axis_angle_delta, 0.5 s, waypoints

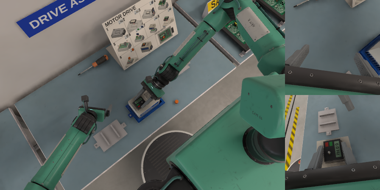R 420 40 116, 0 79 -61, 100 0 0, 43. L 531 215 115, 44 -46 -77, -71 -70 1, 110. Base. Camera 174 228 1064, 27 -22 -94, -62 -79 1

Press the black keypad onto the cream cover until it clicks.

right position: -0.1 0.1 -1.1; gripper: 3.0
left position: 0.0 0.0 0.0
base: 0.0 0.0 0.0
